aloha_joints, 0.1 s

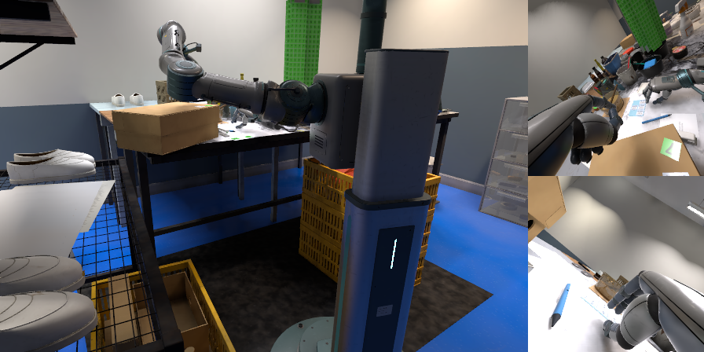R joints 68 -9 109 52 -11 31 -124, 707 257 825, 58 38 -72, 61 39 69, 17, tips 15 31 122, 24 62 123, 6 63 123, -9 31 79, -19 32 70. L joints 140 78 62 80 -41 -84 5, 558 442 1001, 12 -11 -99, -92 36 -15, 0, tips 33 -78 94, 29 -110 116, 6 -29 74, -8 -26 69, -19 -28 64. Torso joints 631. Camera -800 504 1083, 92 -23 -32, -24 -97 1
[2.447, 1.368, 1.084, 1.391, -0.724, -1.462, 0.080, 0.00, 0.033, -0.078, 0.094, 0.029, -0.110, 0.116, 0.006, -0.029, 0.074, -0.008, -0.026, 0.069, -0.019, -0.028, 0.064, 1.186, -0.154, 1.897, 0.913, -0.193, 0.538, -2.159, 0.18, 0.015, 0.031, 0.122, 0.024, 0.062, 0.123, 0.006, 0.063, 0.123, -0.009, 0.031, 0.079, -0.019, 0.032, 0.070, 0.631]

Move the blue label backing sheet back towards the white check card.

[2.454, 1.366, 1.072, 1.389, -0.722, -1.458, 0.076, 0.00, 0.033, -0.078, 0.094, 0.029, -0.111, 0.116, 0.005, -0.028, 0.074, -0.009, -0.026, 0.068, -0.018, -0.029, 0.065, 1.190, -0.153, 1.885, 0.911, -0.195, 0.536, -2.146, 0.26, 0.014, 0.024, 0.124, 0.024, 0.062, 0.123, 0.007, 0.063, 0.123, -0.009, 0.031, 0.078, -0.018, 0.033, 0.070, 0.634]
